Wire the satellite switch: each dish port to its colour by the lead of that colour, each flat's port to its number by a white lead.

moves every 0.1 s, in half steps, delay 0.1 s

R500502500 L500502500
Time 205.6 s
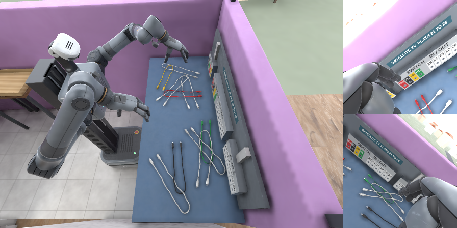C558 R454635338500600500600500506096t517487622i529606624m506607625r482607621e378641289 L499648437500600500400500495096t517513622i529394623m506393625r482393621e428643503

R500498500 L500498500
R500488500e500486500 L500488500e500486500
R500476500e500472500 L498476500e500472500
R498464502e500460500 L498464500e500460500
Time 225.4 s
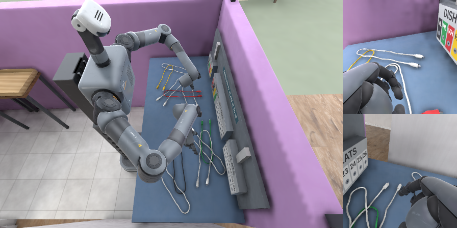C558 R523711336541591502487509401071t517487622i529605624m506544575r487540566e476636285 L529726457541591506531493405003t518470606i525443607m506457574r487459566e479644497

L507522505500494500500
L509522506500494500500
L509522504500494500500
L508522503502494500500
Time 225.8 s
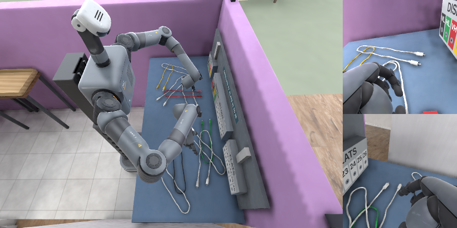C558 R523711336541591502487509401071t517487622i529605624m506544575r487540566e476636285 L531731458540591508535493407006t518470608i525438609m506456575r487459567e480647495

L508520503
L506518503500498500500
L502514502
L500508502
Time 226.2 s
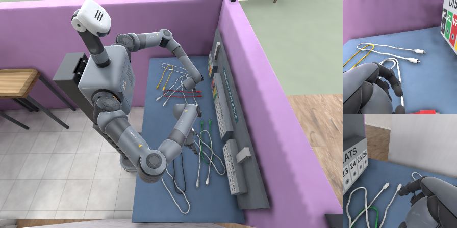C558 R523711336541591502487509401071t517487622i529605624m506544575r487540566e476636285 L533735459540591510538493408006t518470608i525438609m506456575r487459567e481650493

hold
hold
L516508499500502500500
L531518498500504500500
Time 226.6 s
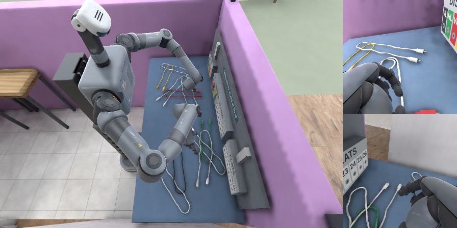C558 R523711336541591502487509401071t517487622i529605624m506544575r487540566e476636285 L533735459540591510538493408006t518470608i525438609m506456575r487459567e481650493

L529530495
L519538497500502500500
L508532499
L504520501
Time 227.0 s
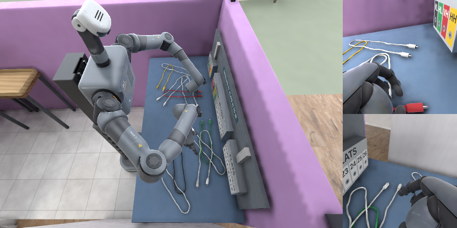C558 R523711336541591502487509401071t517487622i529605624m506544575r487540566e476636285 L539741458540591509536494407006t518470608i525438609m506456575r487459567e483653489

L500510500
hold
hold
hold
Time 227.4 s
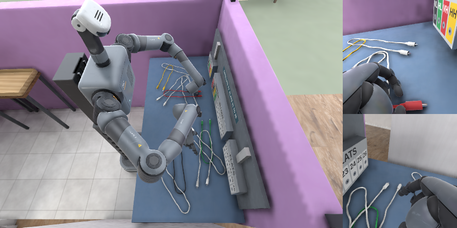C558 R523711336541591502487509401071t517487622i529605624m506544575r487540566e476636285 L539743458540591509536493407006t518470608i525438609m506456575r487459567e483654488

L500504500
L500508500
L500512500
L500514500
L498514500
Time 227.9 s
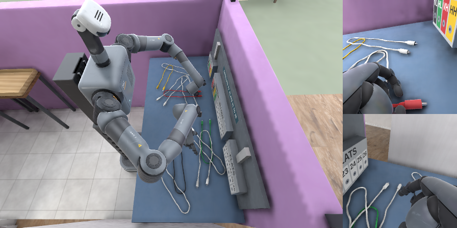C558 R523711336541591502487509401071t517487622i529605624m506544575r487540566e476636285 L539744458540591509536493407006t518470608i525438609m506456575r487459567e483655487

L498514500
L500502500
Lt499500501
Lr500501500
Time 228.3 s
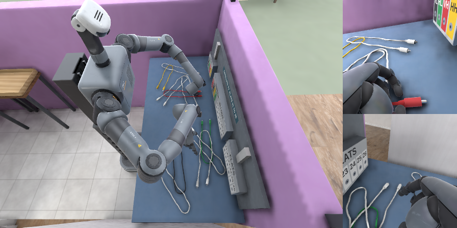C558 R523711336541591503487509401071t517487622i529605624m506544575r487540566e476636285 L539745458540591509536493407006t518470607i525438609m506456575r487459567e483656487

hold
hold
hold
hold
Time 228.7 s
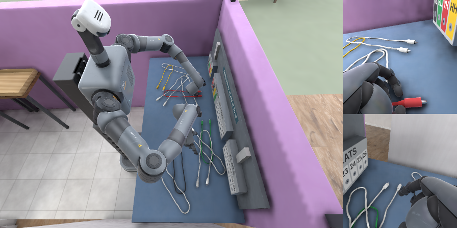C558 R523711336541591503487509401071t517487622i529605624m506544575r487540566e476636285 L539745458540591509536493407006t517470608i525438609m506456575r487460567e483656487

Lt500495500i500505500
hold
Li500505500
Lt500497500i500505500
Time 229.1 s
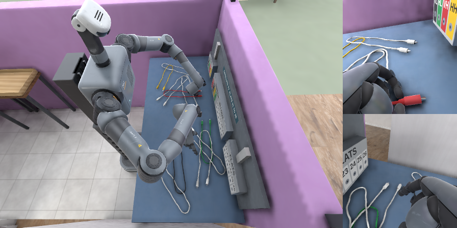C558 R523711336541591503487509401071t517487622i529605624m506544575r487540566e476636285 L539745458540591509536493407000t517466608i525442609m506456575r487460567e483656487

Li500505500
Lt500502500i500501500
Lt501495497i500506496m500500498r500499499
Lt501488494i499512492m500500497r500500497
